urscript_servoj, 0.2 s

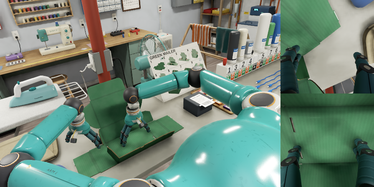R joints 107 43 -78 90 87 -83 -17, 532 -46 17, 3 0 -100, 5 100 1, 126, tips 0 -75 146, 12 74 147, -12 73 146. L joints 101 60 -70 90 79 -78 -80, 621 180 57, 26 -3 -97, 67 73 15, 126, tips 0 75 145, 12 -74 146, -12 -74 146. Torso joints 395. Base. Camera -115 323 674, 73 -47 -49, -59 -80 -9
servoj([1.8611, 0.7451, -1.3676, 1.5628, 1.5148, -1.4440, -0.2930]) # right
rq_move(0) # right
set_thumb([0.000, -0.075, 0.146]) # right
set_index([0.012, 0.074, 0.147]) # right
set_middle([-0.012, 0.073, 0.146]) # right
servoj([1.7551, 1.0386, -1.2138, 1.5650, 1.3739, -1.3652, -1.3913]) # left
rq_move(0) # left
set_thumb([0.000, 0.075, 0.145]) # left
set_index([0.012, -0.074, 0.146]) # left
set_middle([-0.012, -0.074, 0.146]) # left
set_torso([0.395])
set_base([0.000, 0.000, 0.0000])

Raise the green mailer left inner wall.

servoj([1.8449, 0.7454, -1.3736, 1.5620, 1.5053, -1.4245, -0.2999]) # right
rq_move(20) # right
set_thumb([0.000, -0.066, 0.149]) # right
set_index([0.012, 0.069, 0.148]) # right
set_middle([-0.012, 0.073, 0.147]) # right
servoj([1.7563, 1.0375, -1.2138, 1.5644, 1.3704, -1.3648, -1.3874]) # left
set_index([0.012, -0.075, 0.146]) # left
set_base([0.000, 0.000, -0.0001])
